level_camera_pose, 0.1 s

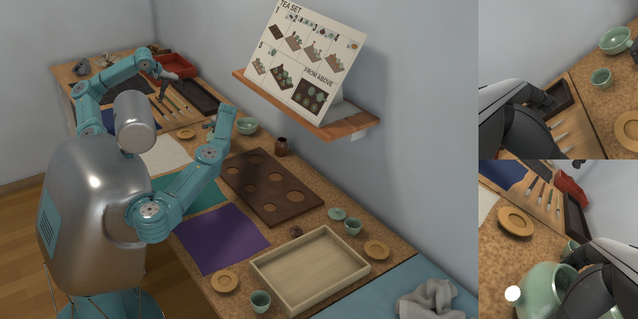R -81 1047 1599, -3 100 9, -22 -10 97, 86, tips 15 -8 124, 20 93 125, 4 92 125. L -279 926 1731, 0 100 0, -73 0 -68, 96, tips 15 12 123, 21 -106 124, 4 -106 125. Base. Camera 1098, 1 59 81, 100 -1 0
R480762650497600509478490597086t500500500i500500500m500500500 L430732683500600500427500432096t500500500i500500500m500500500 B500500500

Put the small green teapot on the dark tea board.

R481757648497600509480490597070t500521503i501488501m500488499
